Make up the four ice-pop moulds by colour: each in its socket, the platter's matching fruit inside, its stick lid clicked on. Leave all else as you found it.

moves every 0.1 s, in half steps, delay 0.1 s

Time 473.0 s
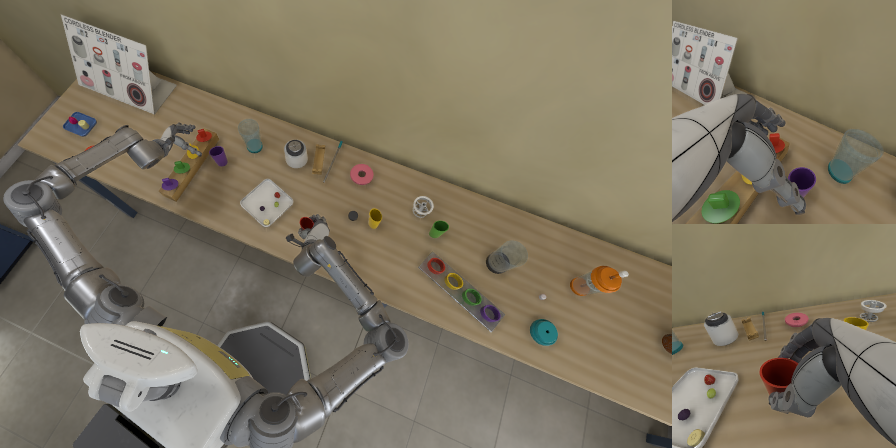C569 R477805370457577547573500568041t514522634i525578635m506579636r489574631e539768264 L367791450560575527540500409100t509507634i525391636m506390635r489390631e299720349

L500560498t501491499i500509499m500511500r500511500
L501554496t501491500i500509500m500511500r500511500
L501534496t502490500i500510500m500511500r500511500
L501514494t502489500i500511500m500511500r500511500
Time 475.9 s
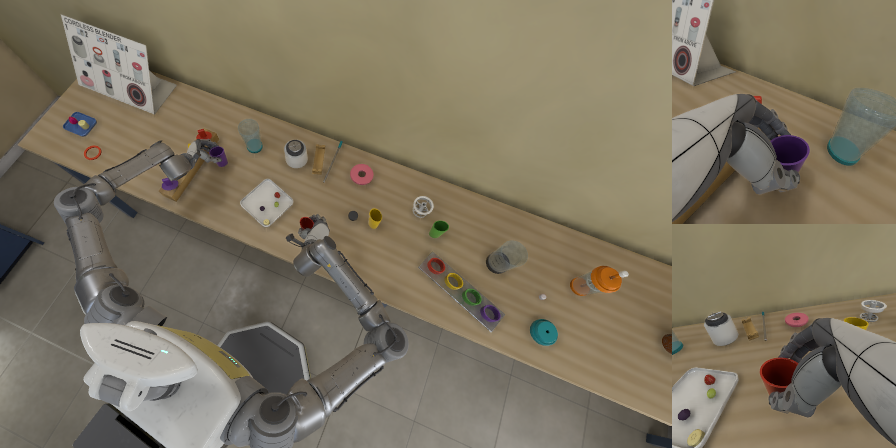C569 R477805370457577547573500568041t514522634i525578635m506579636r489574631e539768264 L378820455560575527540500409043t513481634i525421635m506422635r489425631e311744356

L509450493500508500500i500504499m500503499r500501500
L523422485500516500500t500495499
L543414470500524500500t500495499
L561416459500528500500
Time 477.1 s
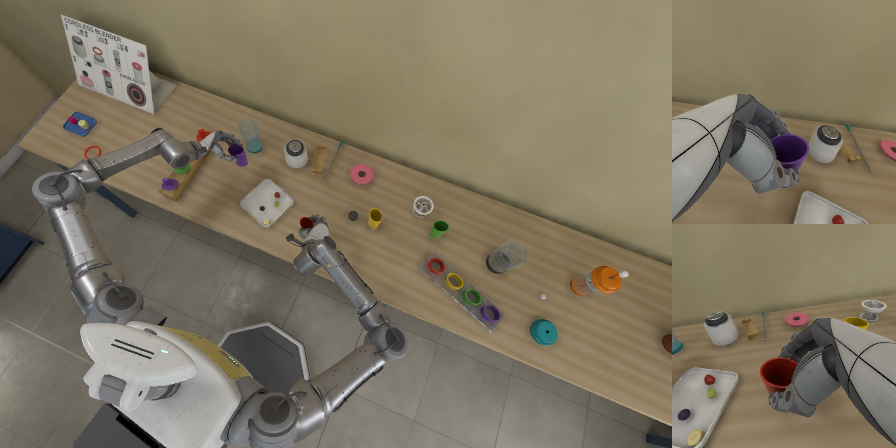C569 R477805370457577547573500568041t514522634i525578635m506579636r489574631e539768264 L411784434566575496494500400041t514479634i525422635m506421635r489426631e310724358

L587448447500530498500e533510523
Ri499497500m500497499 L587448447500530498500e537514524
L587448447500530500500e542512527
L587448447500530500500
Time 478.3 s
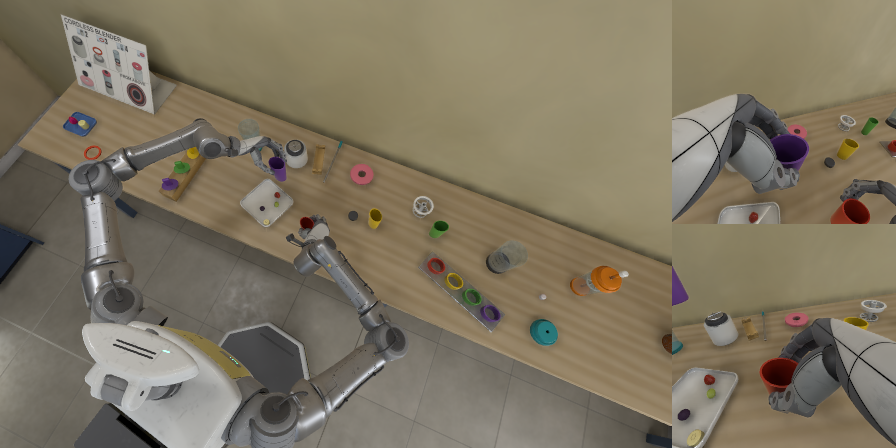C569 R477805370457577547573500568041t514522634i525579636m506579635r489574631e539768264 L452761407556575465446500416041t514479634i525422635m506421635r489426631e330727369

hold
hold
B499496503
B497489508
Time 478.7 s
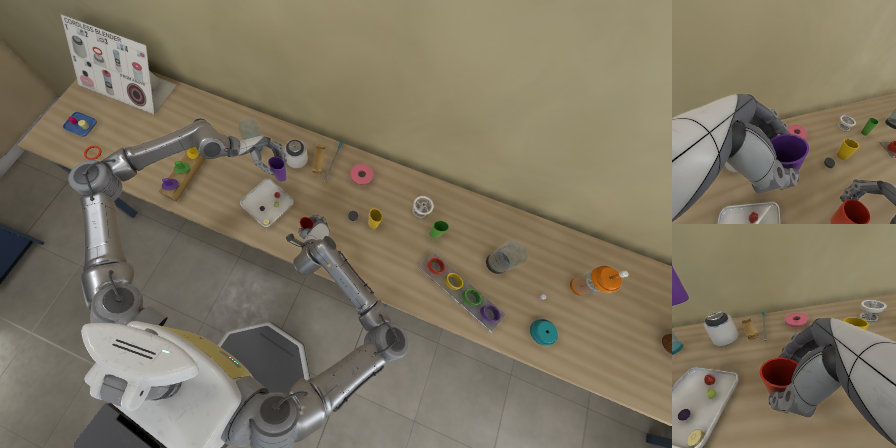C569 R477805370457577547573500568041t514522634i525579636m506579635r489574631e539768264 L452761407556575465446500416041t514479634i525422635m506421635r489426631e330727369

B495480515
R503496492500500500500 B494472521
B493464527
B491457532
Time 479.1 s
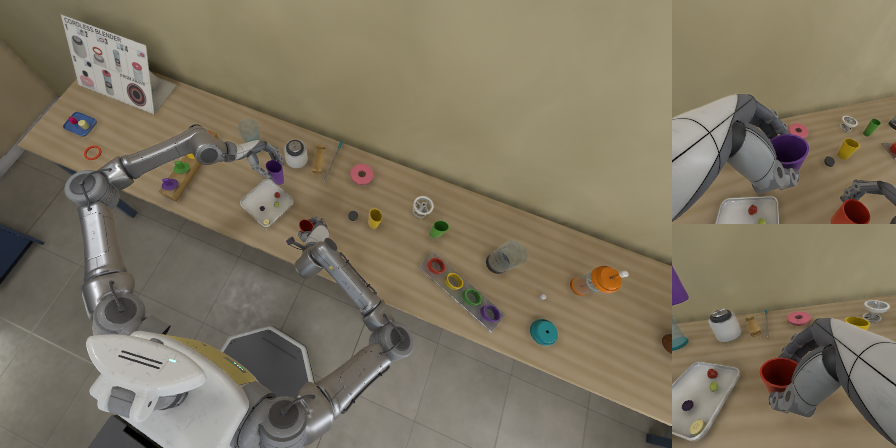C569 R476805367455577544570500571041t514522634i525579636m506579635r489574631e543768263 L450761403558575467450500413041t514479634i525422635m506421635r489426631e330727361

B489450537
B489444541
B488440545
B488436548
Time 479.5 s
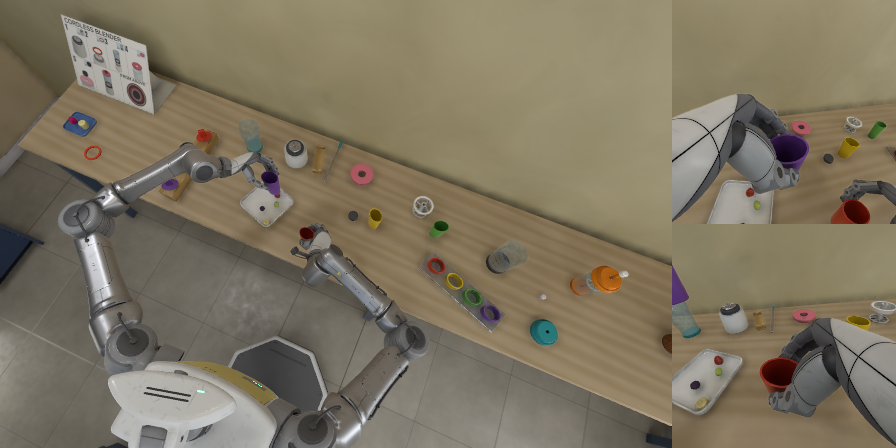C569 R477805358449577538560500580041t514522634i525579636m506579635r489574631e558768264 L446761390561575475462500408041t514479634i525422635m506421635r489426631e333727332

L502498498 B487432551
B487430552
B486428554
B486428553
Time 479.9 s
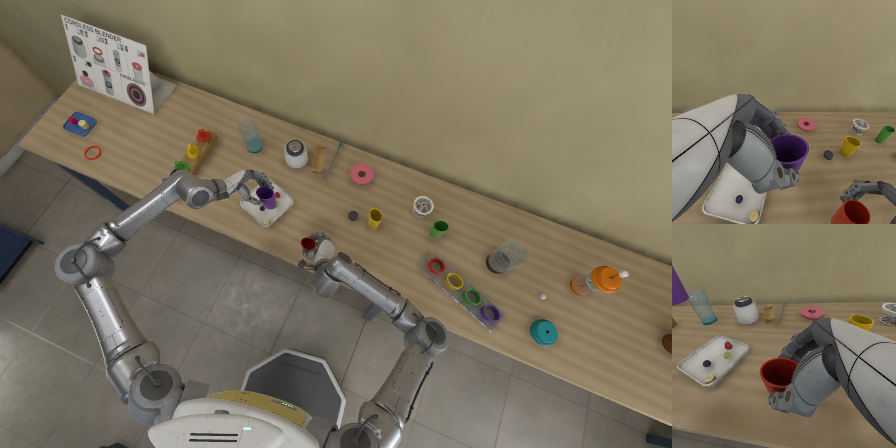C569 R479805349445577531549500587041t514522634i525579636m506579635r489574631e569768267 L444761378564575483475500403041t514479634i525422635m506421635r489426631e339727308

B486429553
B486430552
B487433550
B488437547
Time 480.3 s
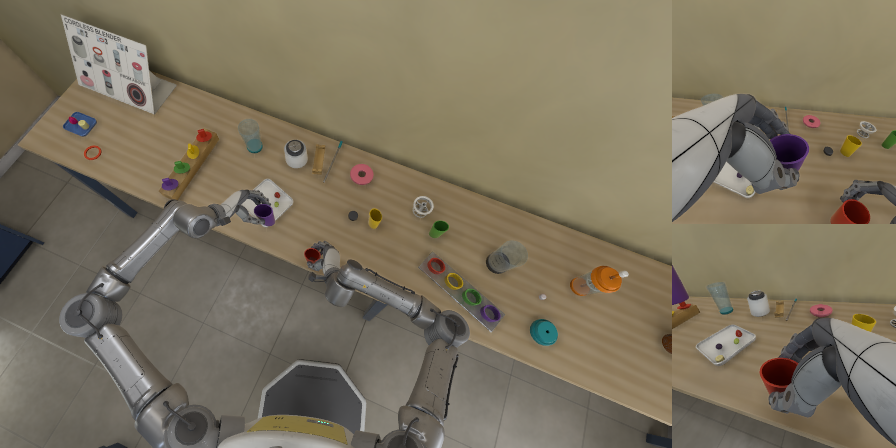C569 R483805339440577522535500594041t514522634i525579636m506579635r489574631e584768272 L444761362566575493490500401041t514479634i525422635m506421635r489426631e351727277

B489442544
B489447540
B490453535
B491460530
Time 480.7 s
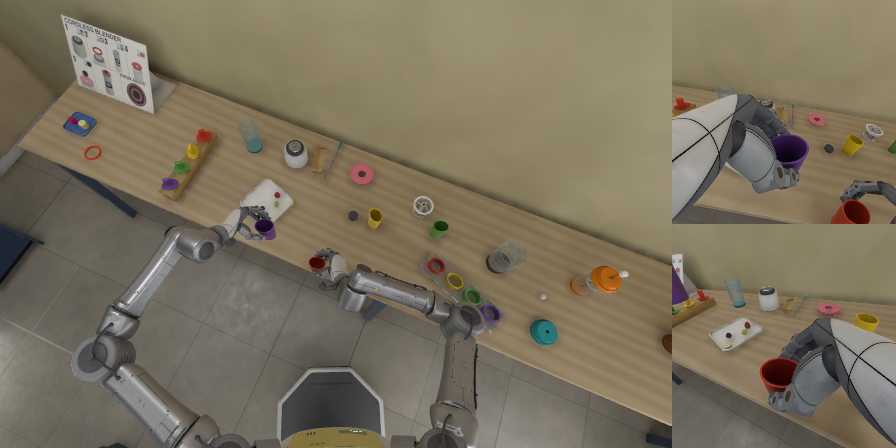C569 R487805332438577515523500597041t514522634i525579636m506579635r489574631e596768278 L446761350566575502502500400041t514479634i525422635m506421635r489426631e364727253

B493467524
B495476518
B497484512
B498492506
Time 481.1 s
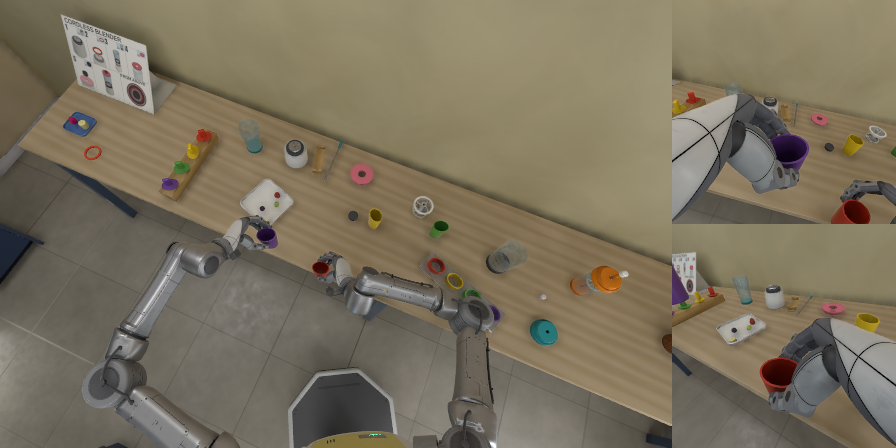C569 R490805328437577510517500599041t514522634i525579636m506579635r489574631e603768282 L448761343566575506509500400041t514479634i525422635m506421635r489426631e373727239

hold
hold
hold
hold
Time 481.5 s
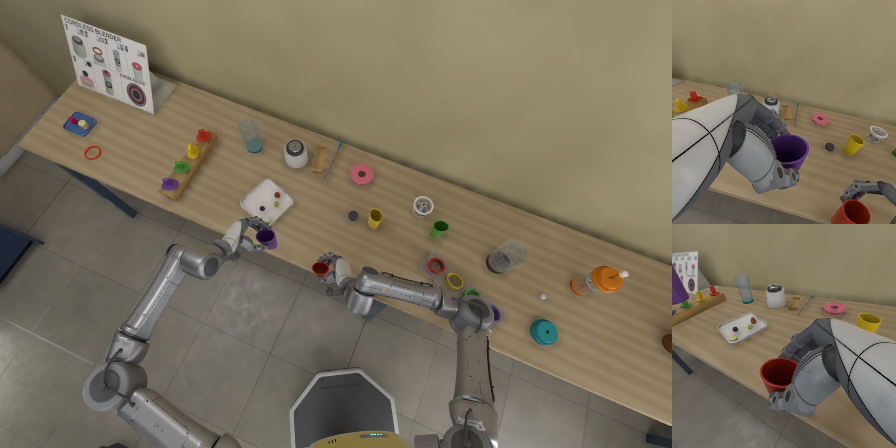C569 R490805328437577510516500599041t514522634i525579636m506579635r489574631e604768283 L447761343566575506509500400041t514479634i525422635m506421635r489426631e375727238

hold
hold
hold
hold
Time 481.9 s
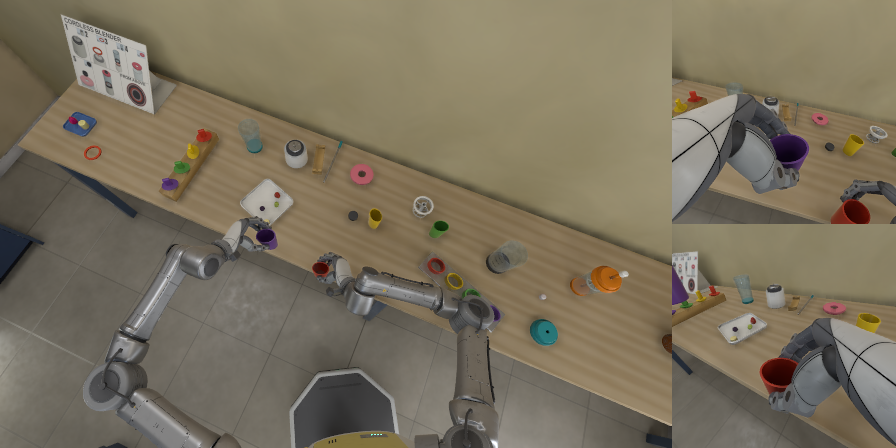C569 R490805328437577510516500599041t514522634i525579636m506579635r489574631e604768283 L448761343566575506509500400041t514479634i525422635m506421635r489426631e375727238

R530496501500504500500
R560494503500508500500
R588494508500512500500
R600494509500516500500
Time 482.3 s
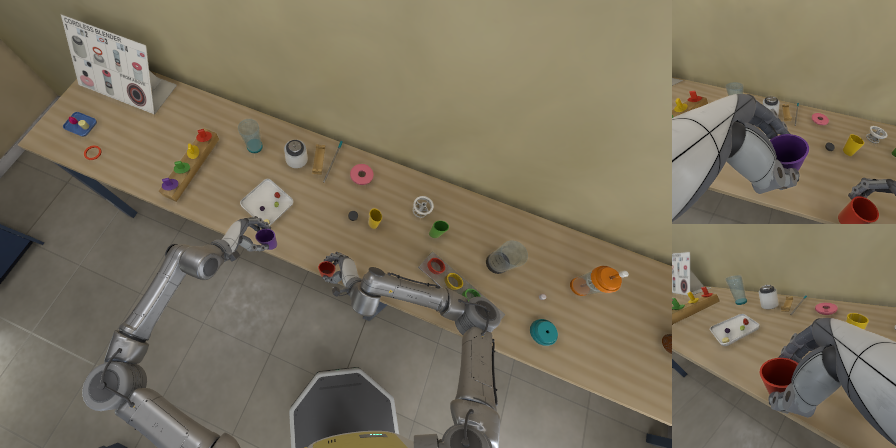C569 R498804329438577512520500598041t514522634i525579636m506579635r489574631e609767281 L447761343566575506509500400041t514479634i525422635m506421635r489426631e375727238

R606494510500516500500
R606494510500516500500
R608494511500516500500
R608494509500518500500
